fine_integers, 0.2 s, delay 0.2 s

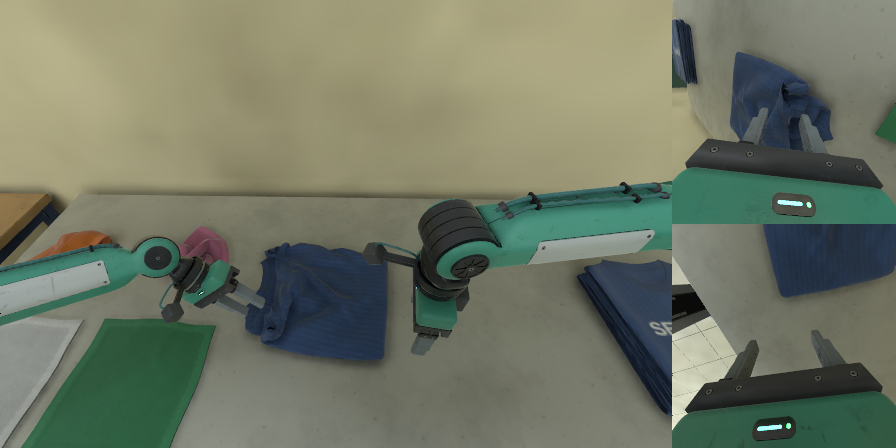R 362 -136 1008, 0 1 -100, 99 -17 0, 78. L 451 181 901, -7 -67 -74, 1 74 -67, 47. Base. Head 0 46. Camera 135 1 1476, 70 0 -72, 0 -100 0
36197,-13610,100832,-24009,-20174,-63,7830,45051,18104,90064,-538,-28774,11018,4673,0,0,0,-16,7989

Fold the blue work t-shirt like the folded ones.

35967,-14111,100882,-24020,-20189,-40,7830,43674,17538,88399,-1599,-28509,11899,4682,1,5,1,-15,7991
